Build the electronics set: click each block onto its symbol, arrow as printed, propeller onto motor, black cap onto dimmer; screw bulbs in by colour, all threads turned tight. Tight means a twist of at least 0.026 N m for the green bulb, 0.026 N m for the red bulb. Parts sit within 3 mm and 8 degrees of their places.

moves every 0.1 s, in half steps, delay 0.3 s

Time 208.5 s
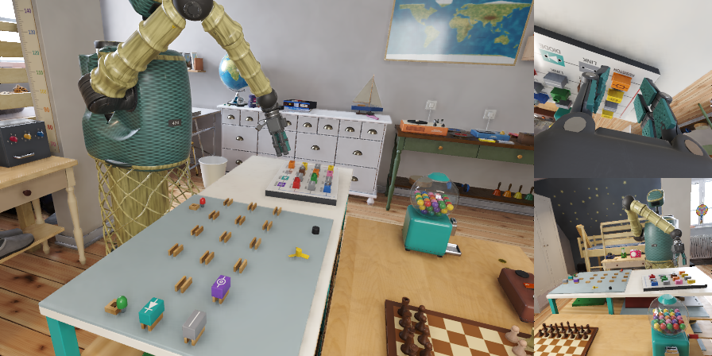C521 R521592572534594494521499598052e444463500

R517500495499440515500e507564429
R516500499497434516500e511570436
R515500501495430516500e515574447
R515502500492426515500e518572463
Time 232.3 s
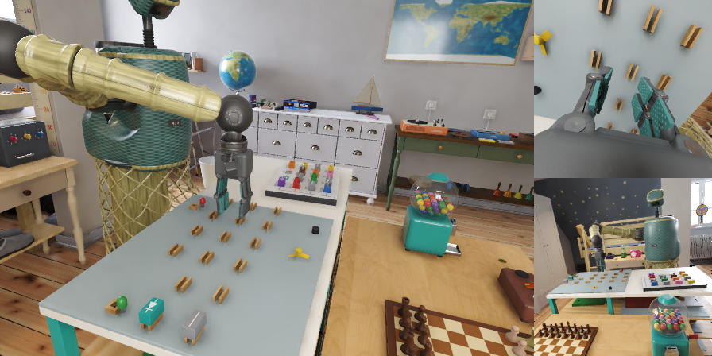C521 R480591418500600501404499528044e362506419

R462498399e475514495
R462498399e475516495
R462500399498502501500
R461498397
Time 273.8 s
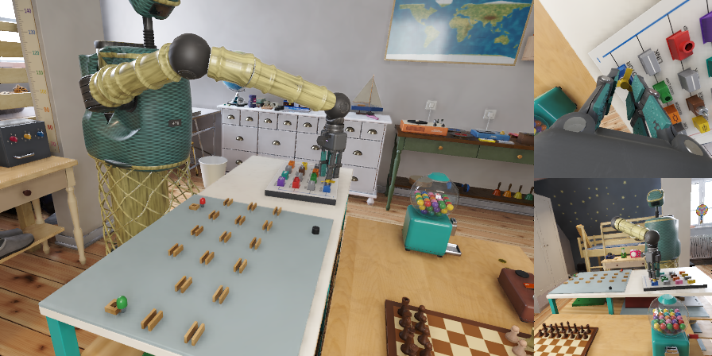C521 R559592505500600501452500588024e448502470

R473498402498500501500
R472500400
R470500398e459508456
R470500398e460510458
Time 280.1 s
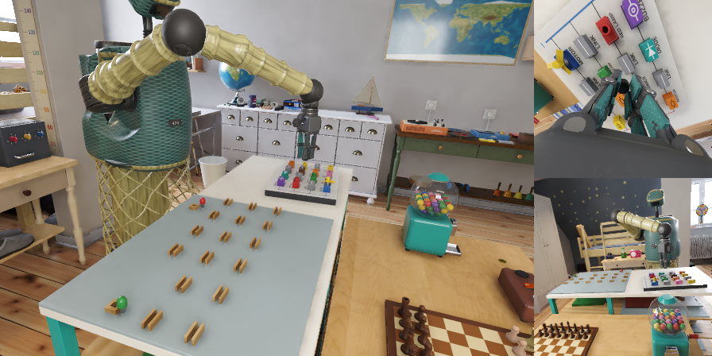C521 R540584536500600500452500588016e445488474

R500506513
hold
hold
hold
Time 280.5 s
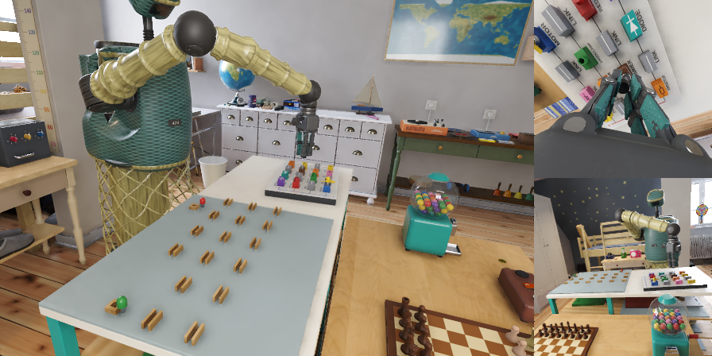C521 R541586548500600500452500588016e449488481

hold
hold
R499500498
hold
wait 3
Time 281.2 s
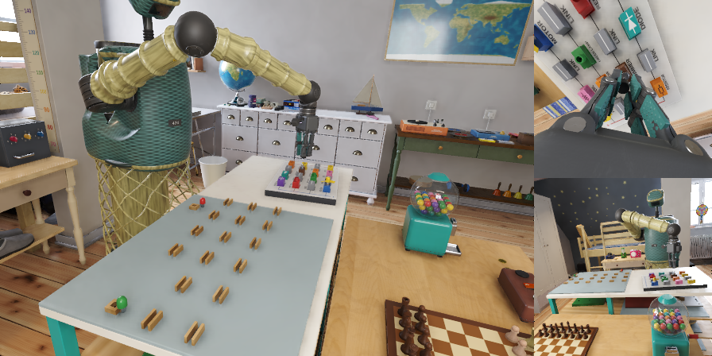C521 R541586548500600500452500588016e449488481

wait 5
R501498502
hold
hold
hold
R499510504
R496520508
R497526505
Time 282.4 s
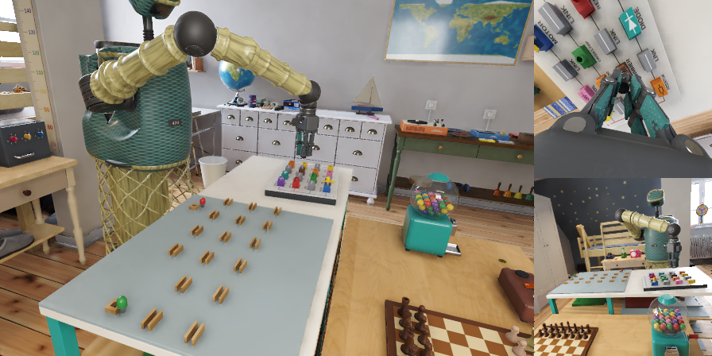C521 R541586549500600500452500588016e449488481

R498524501
R499524498e505518494
R500524500
R502530499
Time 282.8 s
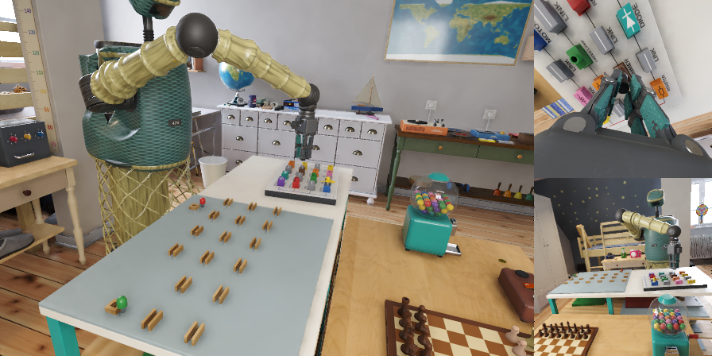C521 R540590550500600500452500588016e450489482

R501536502
R501538502
R501548502
R501550502
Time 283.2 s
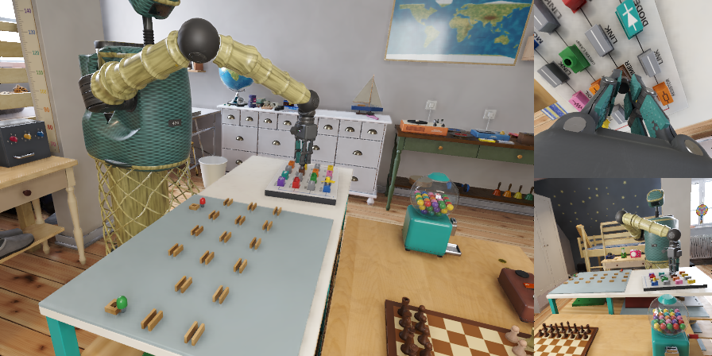C521 R540595549500600500452500588016e452492482

R501548502e509530495
R501532502
R501516502
R501512502
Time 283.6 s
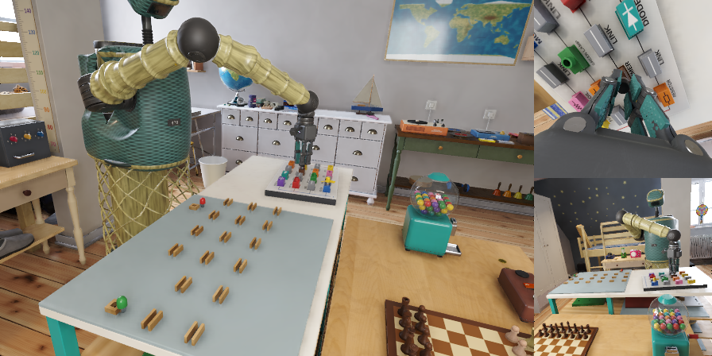C521 R540595549501600499453501588016e452493482

hold
hold
R501502504
R501496502
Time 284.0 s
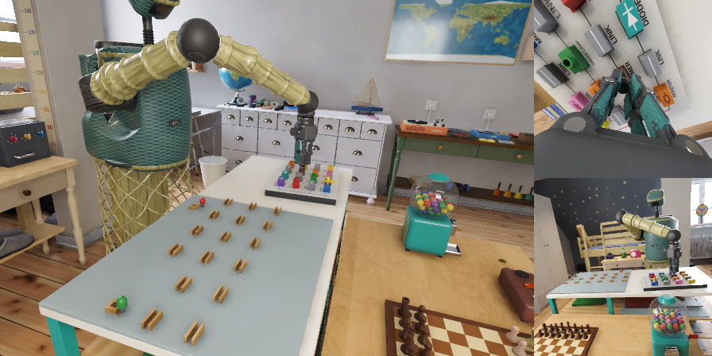C521 R540595549501600499452501588016e452492482

hold
hold
hold
R501496502501500502515
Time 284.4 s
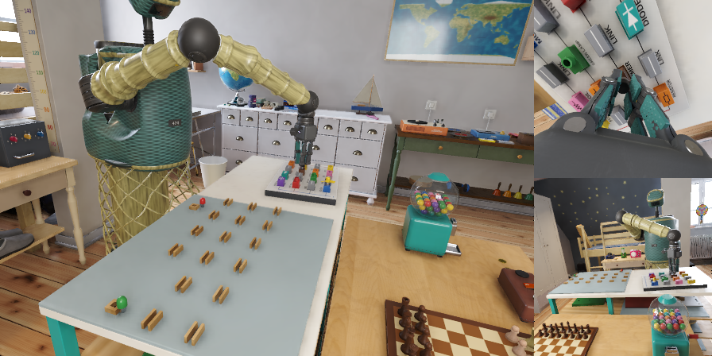C521 R540595549501600500452501588016e451492482

hold
hold
hold
hold
hold
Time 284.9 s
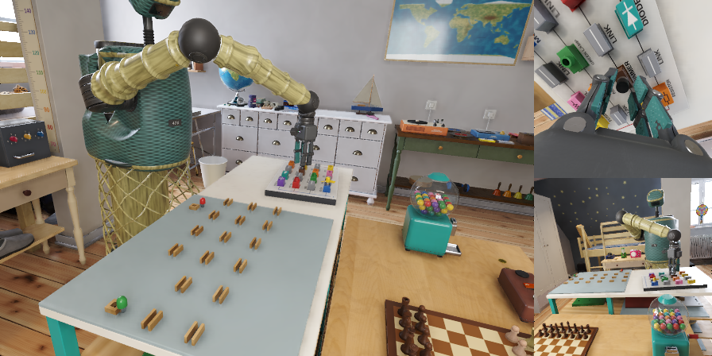C521 R540595550500600500452500588031e452492482

hold
R500484500
R494468494e486486490
R468464470500496500500e465478463
R440474443500490500507e445474438
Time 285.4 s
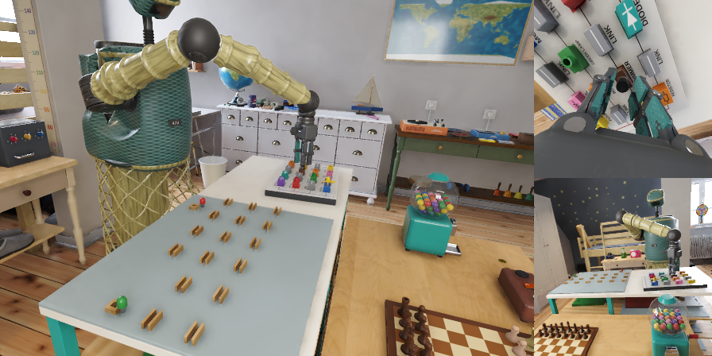C521 R540595550500600500452500588031e452492482

R425486427500480500500e433480422
R420496425500474500500e428488420
R420500425501468502500e425492421
R417500423501466502500e423496424
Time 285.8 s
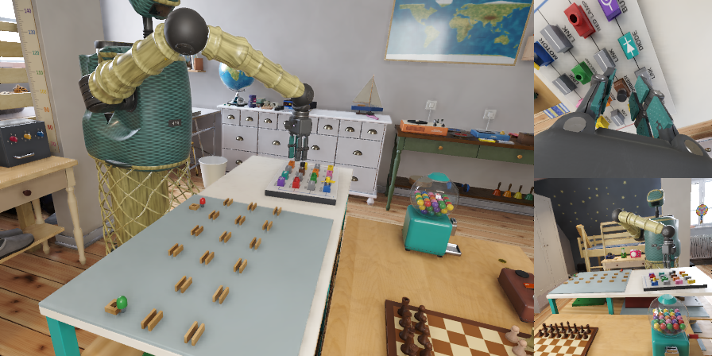C521 R532588541500600500448500585039e445487475

R418500421499466503500e420500425
R416502422499466503500e416504428
R416502422501466502500e411506432
R418500421501466502500e408506435
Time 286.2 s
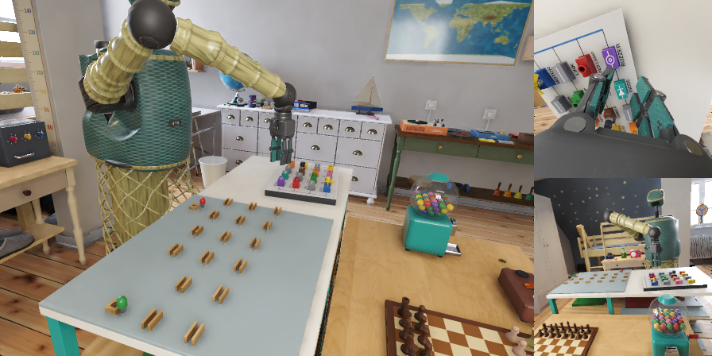C521 R512588522501600500427500568038e424485453

R418500421498466501500e405508440
R419500423498466501500e402512443
R419500423499466503500e400514448
R417500423499466503500e396516451
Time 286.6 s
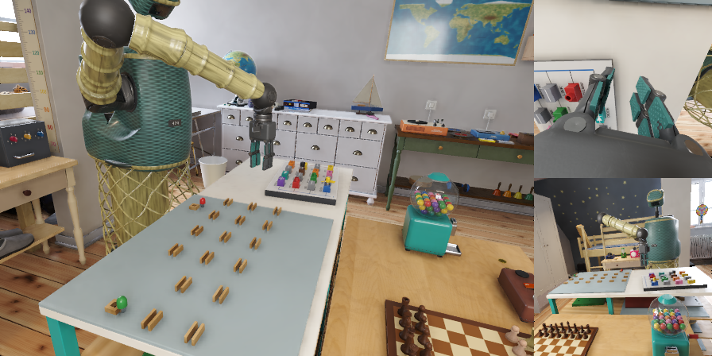C521 R496588508500600500414500550038e408486442

R417502423499466503500e391518455
R419502423501466502500e389520462
R419502423501466502500e387524467
R421504424498468501500e388526472
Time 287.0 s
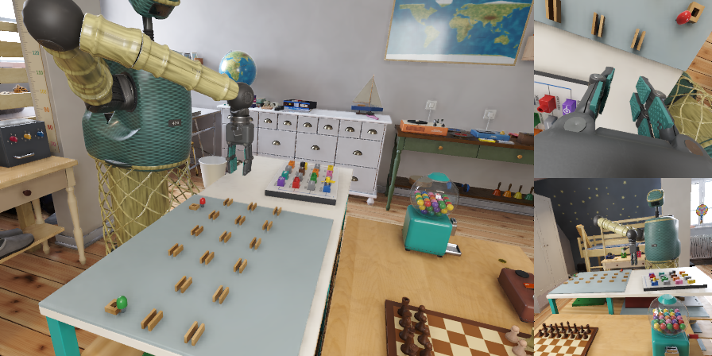C521 R478588491501600500404501527038e386489430

R431514434498468501500e405526480
R443522445499470503500e423532482
R464524465499480503500e455524489
R484524484498488501500
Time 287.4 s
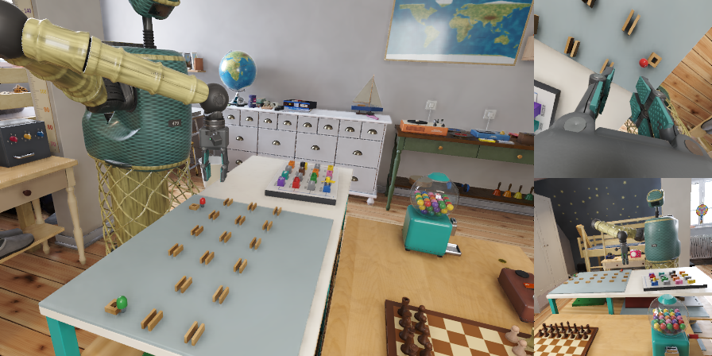C521 R461589475501600500400501502038e361494423

R497512497498494501500
hold
hold
R500500500
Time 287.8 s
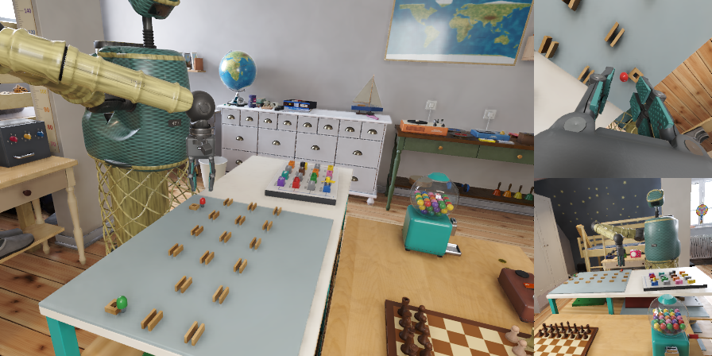C521 R454594468500600500401500488038e349500420

hold
R503500501
hold
hold
hold
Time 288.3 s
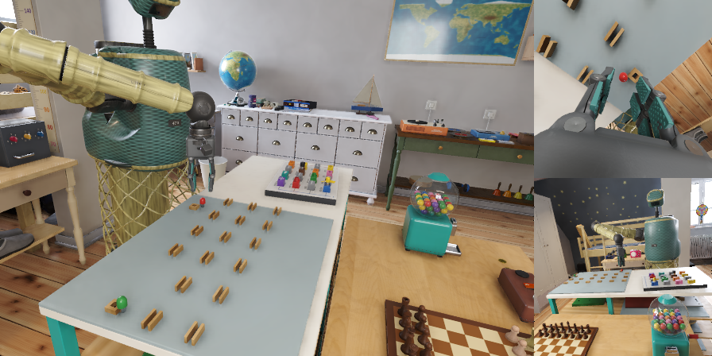C521 R454594468500600500401500488038e350499420

R500518500
R500536500
R500546500
R500544500502500499500e506522494
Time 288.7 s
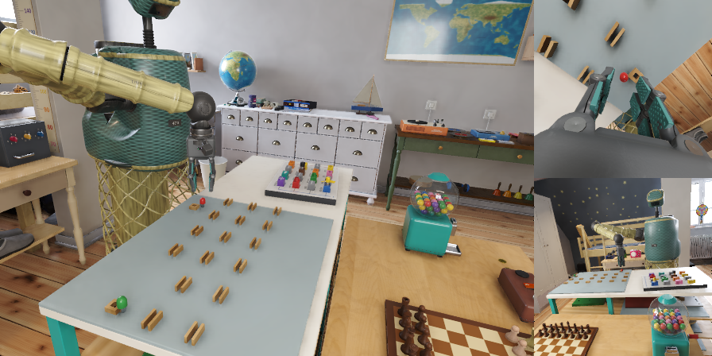C521 R454595468500600500401500488038e350500420

R498530501e503522495
R498518501
hold
hold
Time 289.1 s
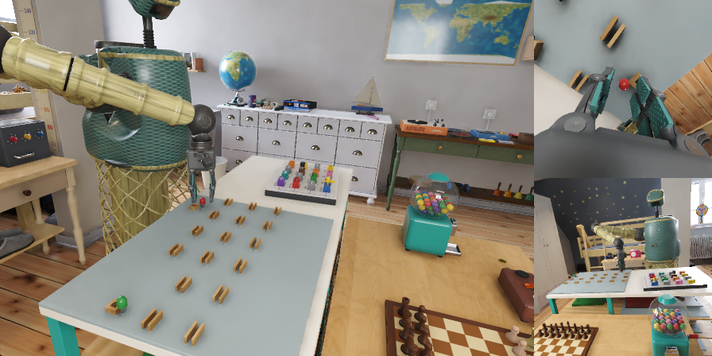C521 R454604468500600500401500488038e352504419

R500500500500500500471
R500500500
hold
hold
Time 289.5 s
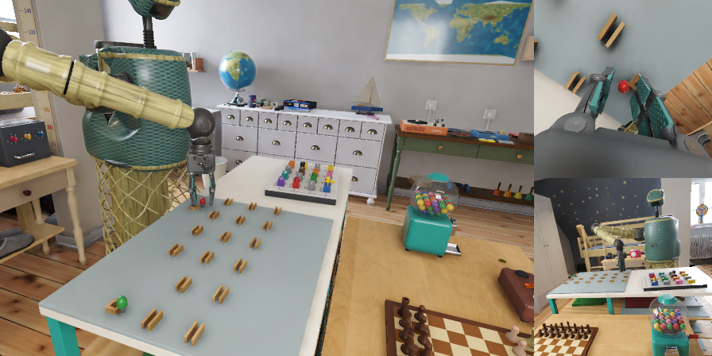C521 R454605468500600500401500488038e352504419

hold
hold
R500484500
R501466502
R508438506500496500500e496476508
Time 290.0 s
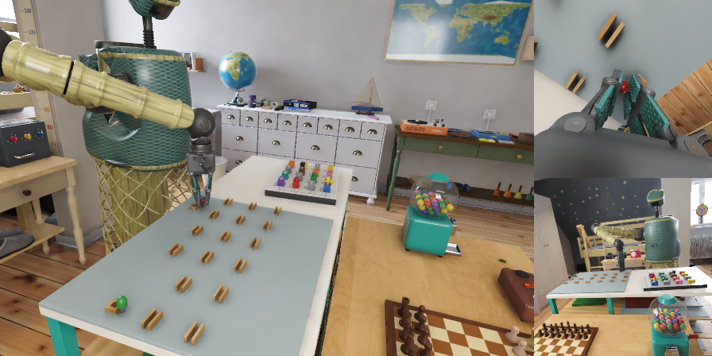C521 R454605468500600500401500488014e352504419

R519420513498490501500e505468509
R541422525499480503500
R563438539501472502500
R580462548500468500500e588476518
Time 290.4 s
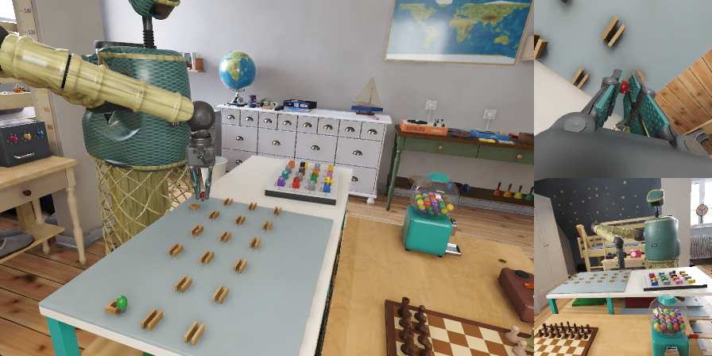C521 R455595469501600500401501486014e351499420

R586484553500468500500e598490519
R590498553500466500500e606494523
R591500555499466498500e603498526
R591500555499466498500e599502527
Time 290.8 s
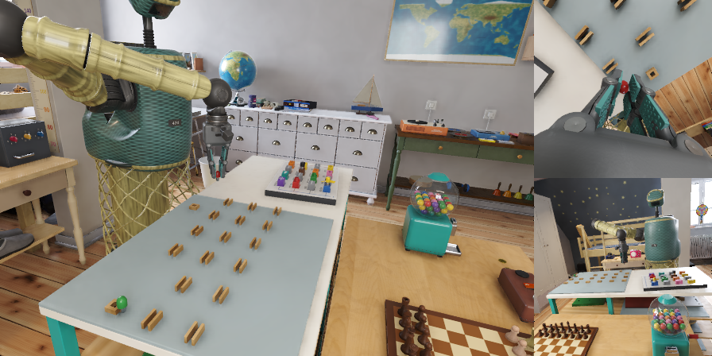C521 R469584477499600500406499465014e369493424

R591500555501466497500e598506532
R592500553502466499500e595508535
R590502553499466498500e594514539
R591502555499466498500e591514542
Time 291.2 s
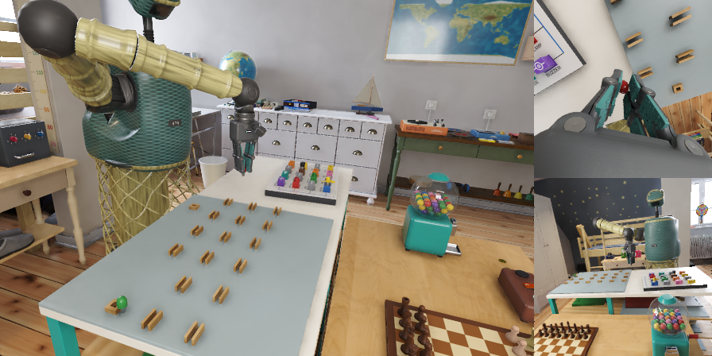C521 R486584487499600500416499445014e387493429

R590500553499466498500e588514546
R590500553499468498500e584516547
R586502553499468498500e580520548
R577504545499468498500e569518545
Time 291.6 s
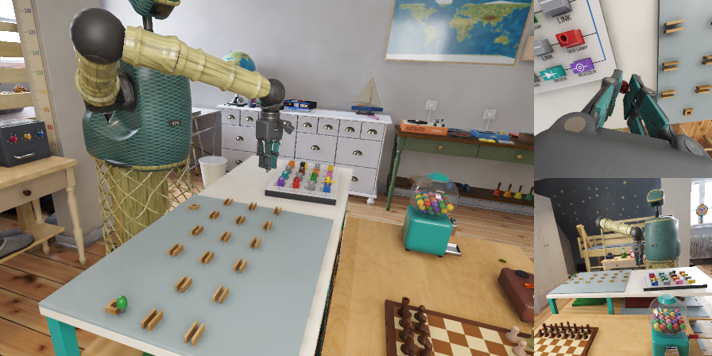C521 R506584499499600500433499426014e408495438

R564506536499470498500e556522537
R543508524499476498500e537518524
R523510514499486498500e521512514
R510506505501494497500e508504506
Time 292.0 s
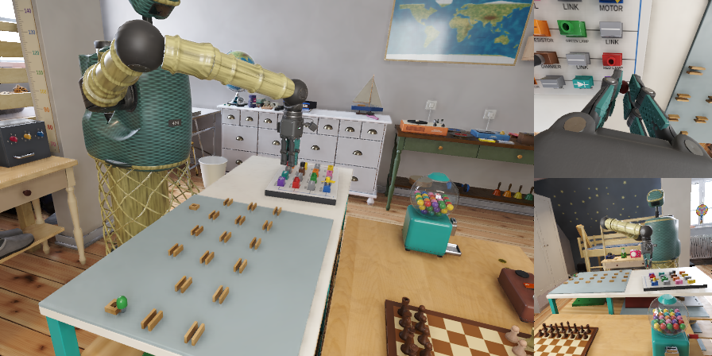C521 R525584510499600500453499411014e426499448

Re500502500
R499498498500500500500
hold
hold
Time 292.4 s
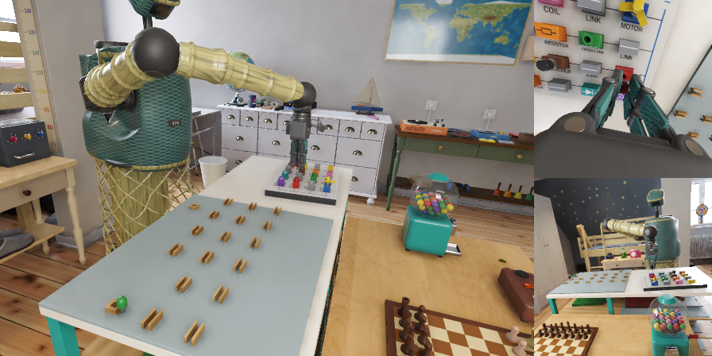C521 R531586514500600500465500406014e431502452

hold
R499500498
hold
hold
hold
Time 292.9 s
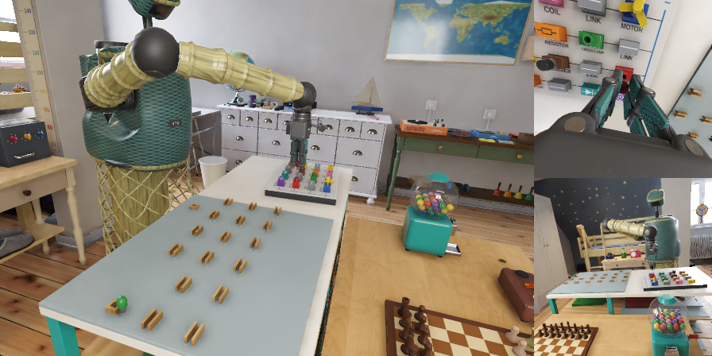C521 R531586513500600500465500406014e431502452

R499514498
R499528496503500501500
R499532498
R500526500
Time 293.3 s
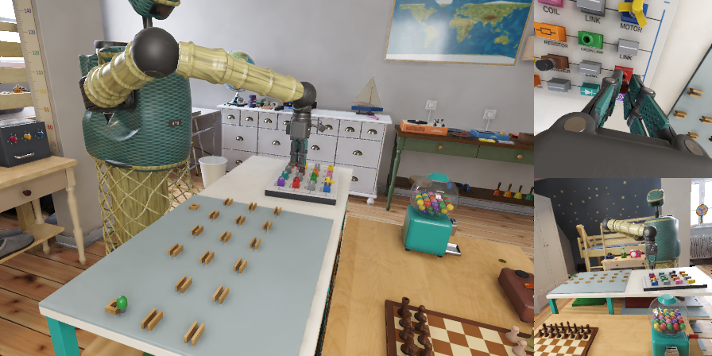C521 R531587513500600500465500406014e431502452

R498522501
R498518501e503514497
R500514500e504512499
R500510500498504501500e503504501
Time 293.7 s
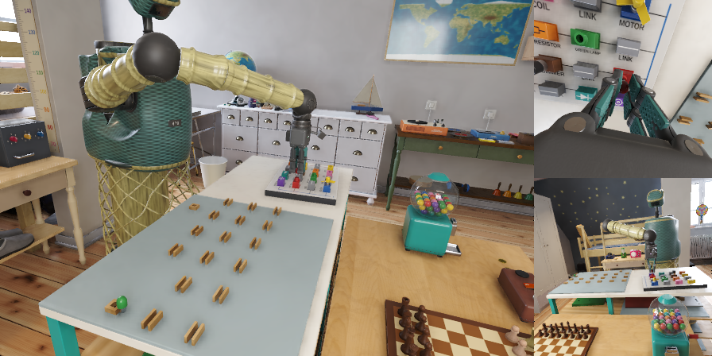C521 R531592513499600501465501406014e432504452

R500506500498526501500e503498503
R500506500500552500500
R500506500500576500500e500484506
R500506500500594500500
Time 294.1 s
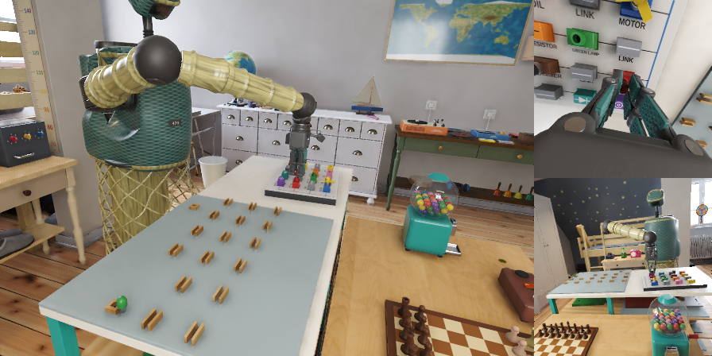C521 R531595513499600500461500408013e432506452

R500506500500602500500e502474512
R500506500498602501500e504476513
R500506500498602501500
R500506500498602501500e505472517
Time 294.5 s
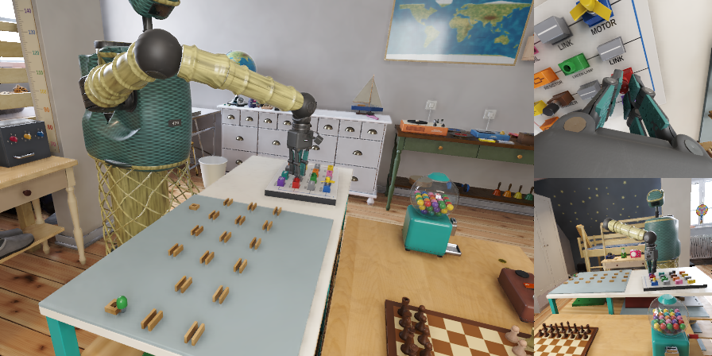C521 R531595513499600501411500454013e433501454

R500506500500604500500
R502506499500604500500e504470520
R502506499498602501500
R502506499499602503500e508468525
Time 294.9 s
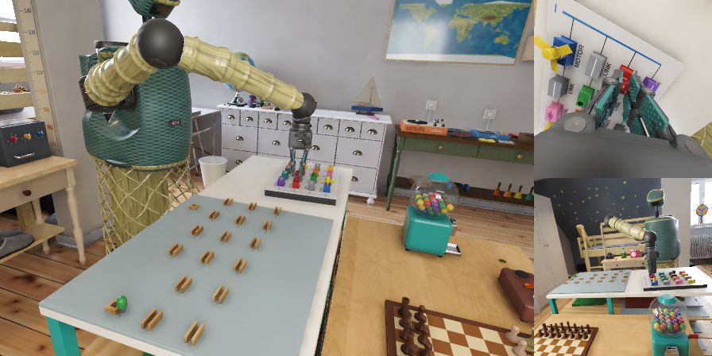C521 R531595513499600501402499518013e433496456

R500506500498604501500
R500506500498604501500e507466529
R500506500498602501500
R500506500501602502500e508466533
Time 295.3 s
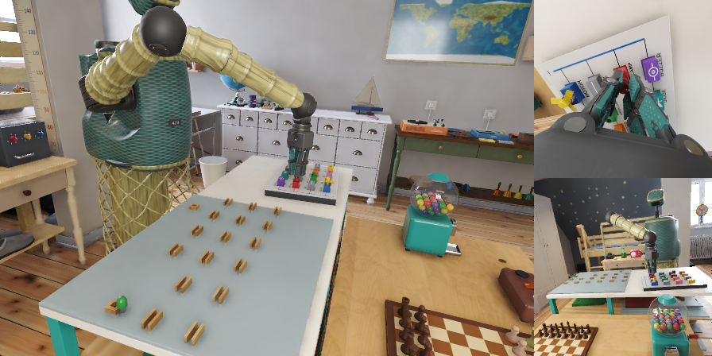C521 R531595513499600501442498581013e434489461

R500506500501604502500e509464535
R500506500499604503500e511464541
R500506500499604503500
R500506500498602501500e511462547
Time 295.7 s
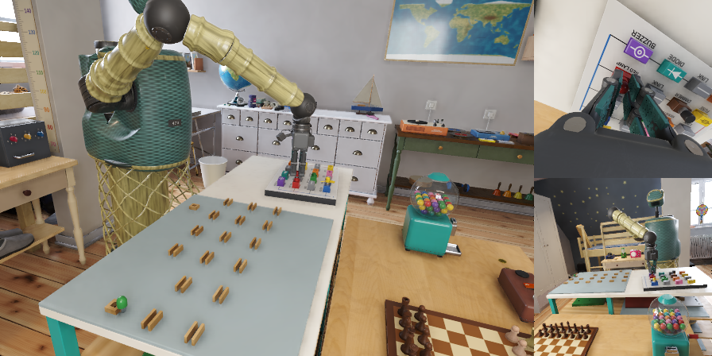C521 R531595513499600501524499597013e435479469

R499506498498602501500
R499506498501604502500e511464553
R499506498501604502500
R499506498498600501500e512466559
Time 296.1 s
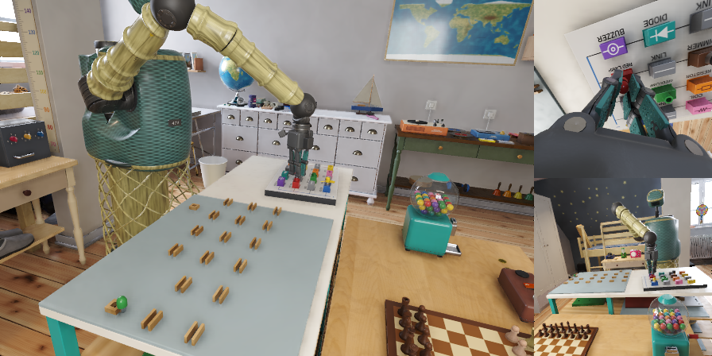C521 R531595513500600501579500561013e437472476

R499506498498586501500
R499506498499568503500
R499506498501538502500
R499506498498514501500
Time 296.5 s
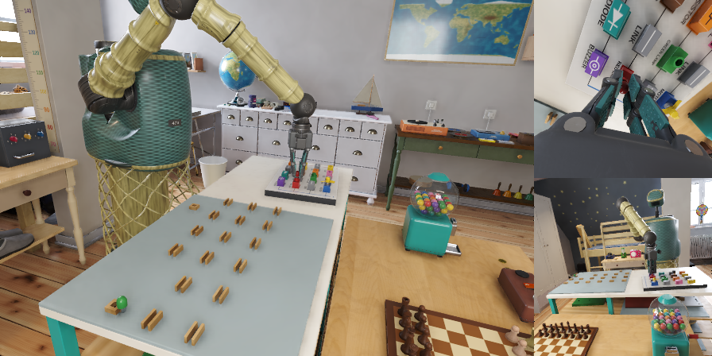C521 R531595513500600501600500492013e438464488

hold
hold
R499502498501500502513
R499498498500496500500
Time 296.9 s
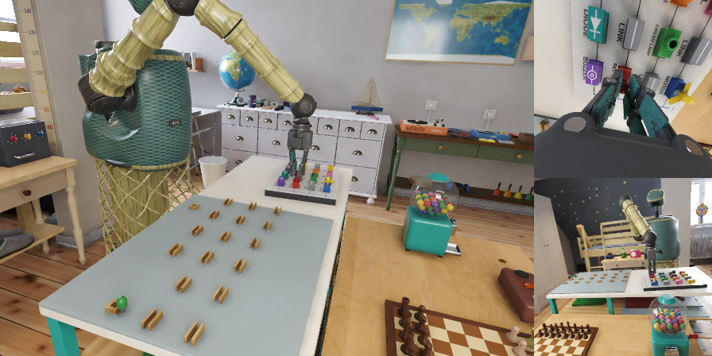C521 R531595513500600501595501468013e440461494

R499498498500474500500e495510478
R500498500500448500500
R501500502500422500500e493528450
R501498502500406500500
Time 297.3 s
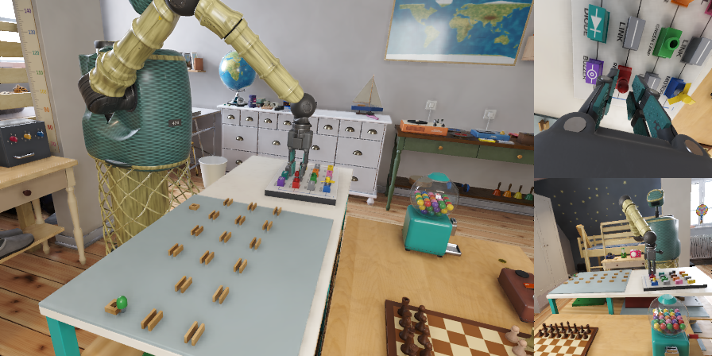C521 R531595513500600501596501472027e439461494

R501500502500400500500e492540442
R500500500500398500500
R500502500500398500500e492542448
R501500502500398500500
